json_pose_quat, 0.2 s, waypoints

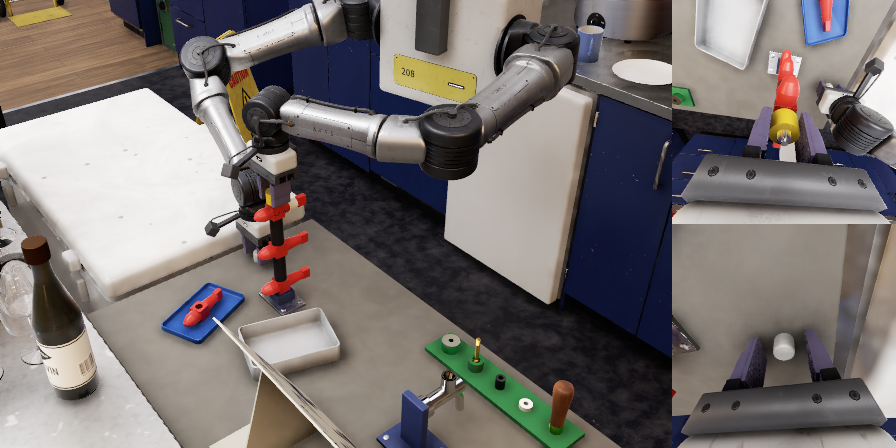R 455 -205 -10, 0 0 -100, -24 -97 0, 49. L 528 -66 230, 0 0 -100, -24 -97 0, 31. Base. Camera 1384 805 974, -64 -53 -56, -63 77 -2
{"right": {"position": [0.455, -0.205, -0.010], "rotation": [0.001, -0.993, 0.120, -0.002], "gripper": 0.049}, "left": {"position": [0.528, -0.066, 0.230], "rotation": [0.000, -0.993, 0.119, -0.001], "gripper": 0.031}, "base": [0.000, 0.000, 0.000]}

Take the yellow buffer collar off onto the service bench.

{"right": {"position": [0.466, -0.203, 0.021], "rotation": [0.001, -0.994, 0.112, -0.002]}, "left": {"position": [0.528, -0.066, 0.262], "gripper": 0.000}}
